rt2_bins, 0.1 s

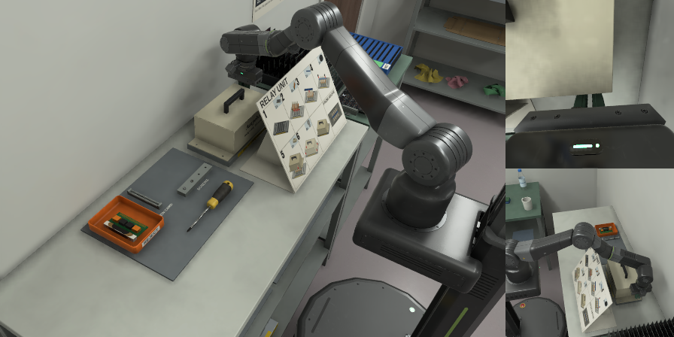R 728 -262 48, 0 7 -100, 100 -2 -1, 7. Base. Camera 74 901 934, 34 -66 -68, -87 -50 5

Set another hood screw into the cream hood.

0 128 128 127 128 128 128 255 128 128 128
